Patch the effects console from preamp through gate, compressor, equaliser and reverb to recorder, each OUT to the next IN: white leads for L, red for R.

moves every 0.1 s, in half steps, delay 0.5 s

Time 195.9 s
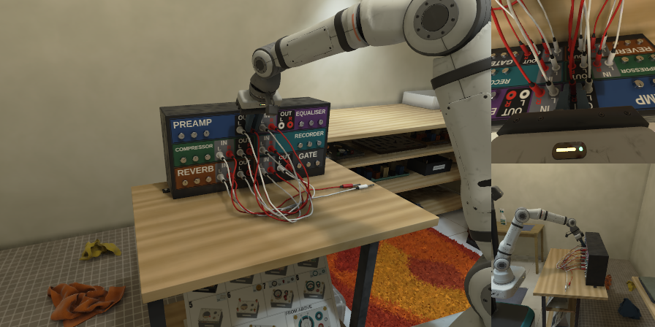C521 R506556478482584550406500466016e576488371

R551460462500512500500
R584462463500526500500
R609474472500542500500
R622494486500552500500
R626508497498556500500
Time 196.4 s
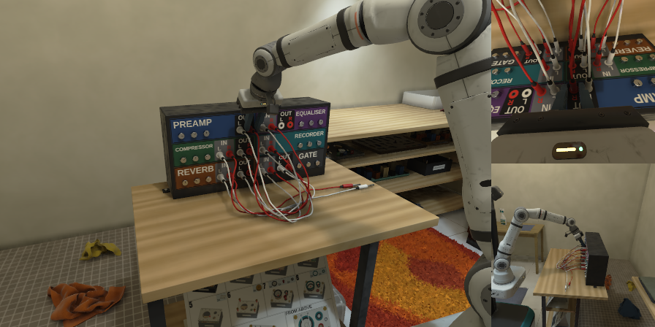C521 R507554476482584551406500467021e579487367

R626524505498558498500
R625532512500560498500
R620546515500560498500
R616558516500560500500
R608572517500558500500
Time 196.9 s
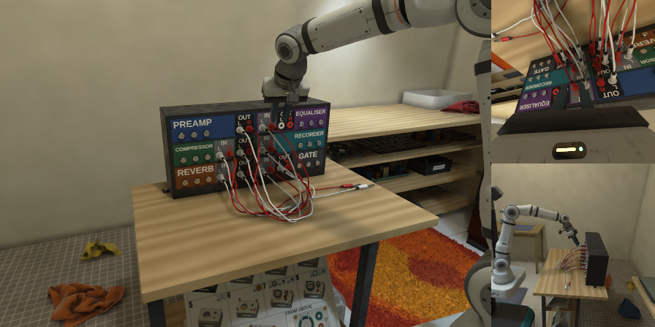C521 R531547470498584554400500497021e589482357

R600582515500558500500
R585594512500558500500
R570602509500558500500
R550602505500558500500
R535596503500558500500
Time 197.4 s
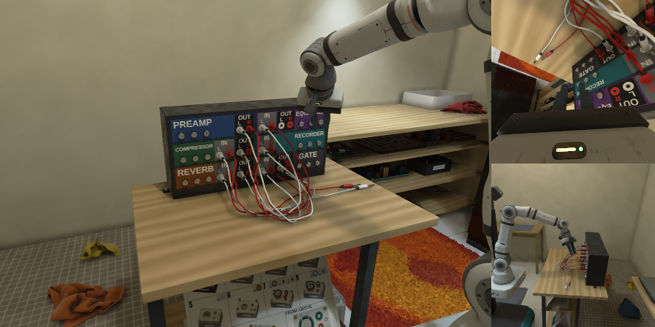C521 R561558474525584547412500547021e590483361

R522580499500556500500
R514564497500552500500
R507542496500538500500
R503526495500524500500
R501510496500512500500
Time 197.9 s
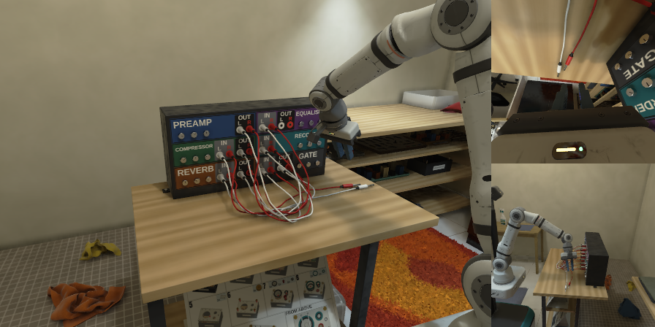C521 R579582477545585529446500584021e586489378

R501504496500506500500
R500500498
hold
hold
hold
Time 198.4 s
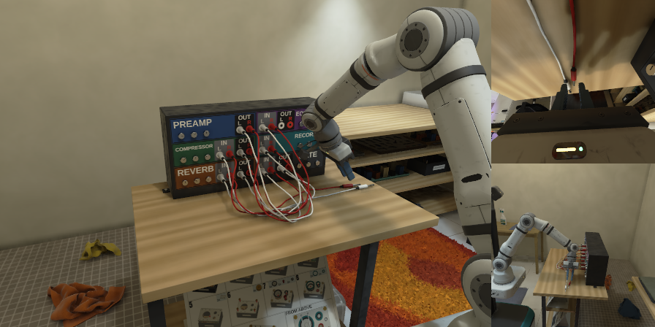C521 R582594477552585512478500597021e582495389

R500514502
R501526506500502502500
R501528504
R500518500
R499514496
R500516498
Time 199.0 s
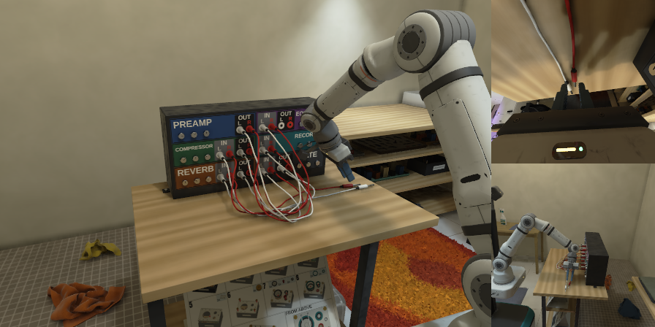C521 R582595477552585511479500598021e582496390

R502514498
R502512498502500500479
hold
hold
R502502498
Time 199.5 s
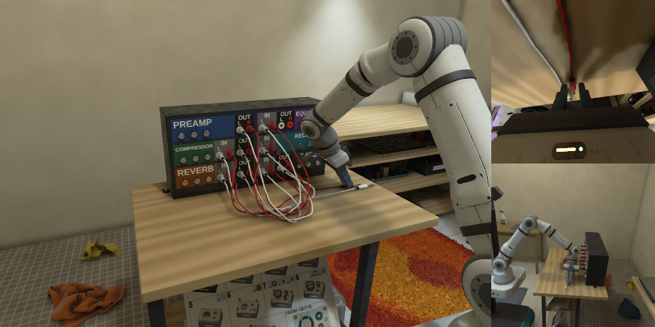C521 R582601478552585510480500598021e581498393

hold
hold
hold
hold
R501492496
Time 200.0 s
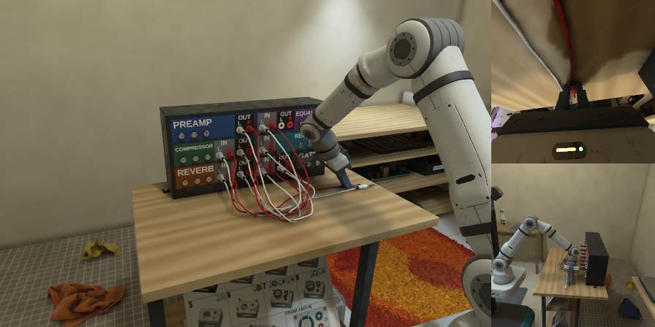C521 R582602478552585511480499598011e581498393

R503480493500498500500
R504456489500486500500
R502434483500474500500
R501412477500458500500
R500400473500448500500
R497394468500442500500
R490394465502442500500
R482396463502442500500
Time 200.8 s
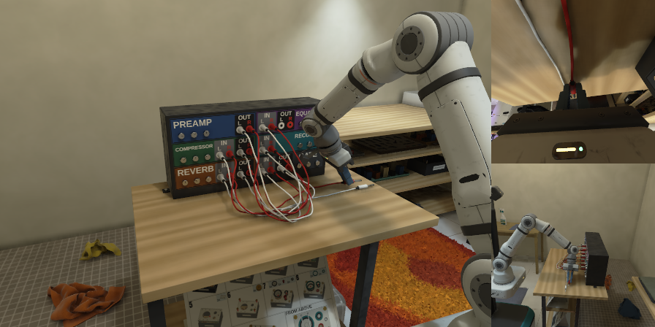C521 R582594477550585516471500596011e583494387

R473400463500442498500
R458408460500442498500
R440420462500440500500
R420442472500440500500
R408464489500440500500
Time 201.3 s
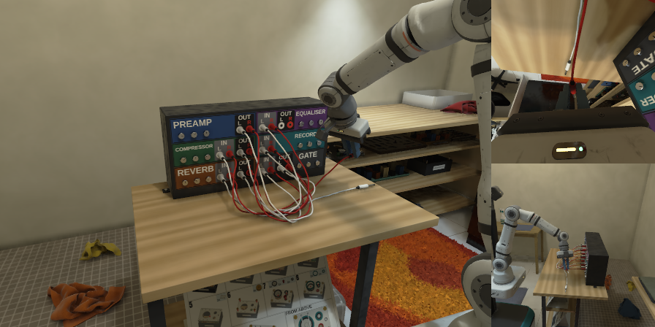C521 R580568469537585538429499571012e593482360

R401492515500442500500
R408508537500442500500
R421522552500440500500
R438524554500442500500
R457522548502448500500
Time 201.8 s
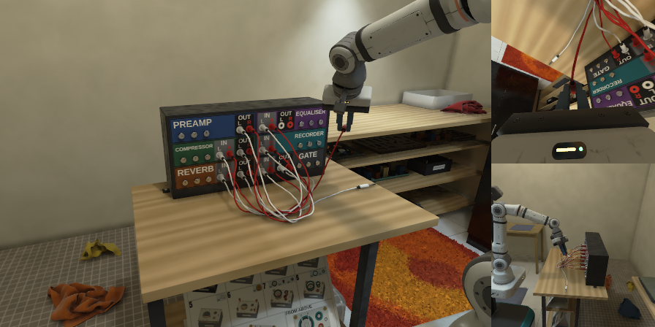C521 R564551462514585552403500526012e599480344

R470518541502458500500
R481514527502474502500
R489508515500488502500
R495504505500496500500
hold
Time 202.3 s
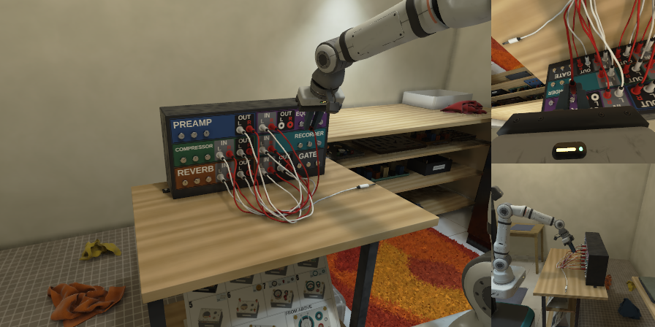C521 R545554474488585551403500476012e594481355

hold
hold
R500500498
R497500503
R495498507
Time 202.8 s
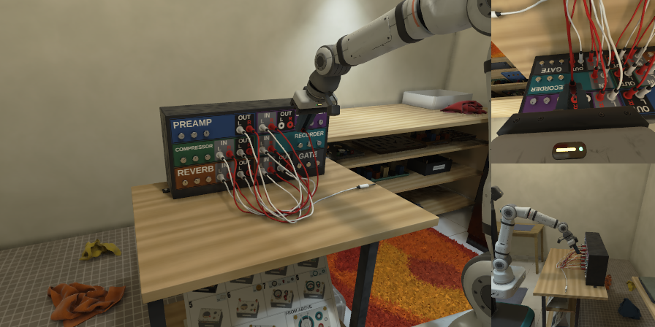C521 R542556479481585550407500464012e592482360

R493500508500500498500
R495500507
R495500507
R498498509
R496498509
R496500509
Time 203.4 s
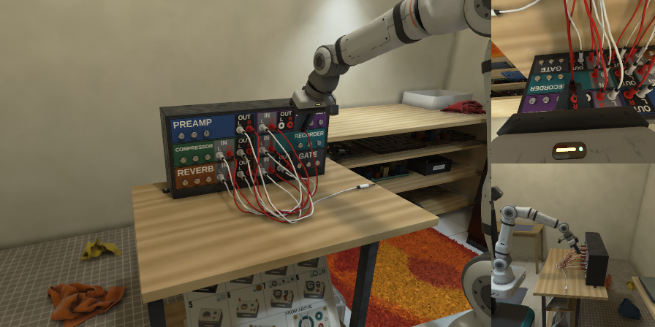C521 R541556480481585550407500465012e591483362

R495502507
hold
hold
hold
R497498505
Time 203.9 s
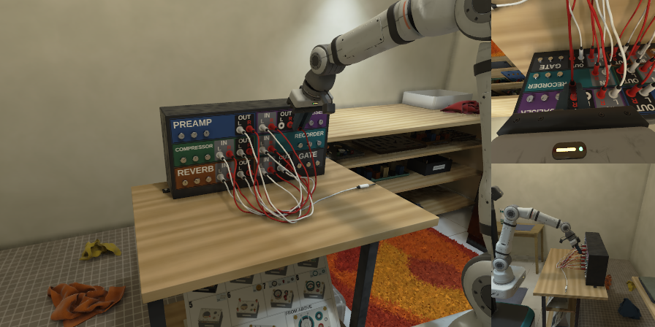C521 R540556483482585549407500465012e590484364

R495498513
R494500518
R492500520
R492500520
R491500524
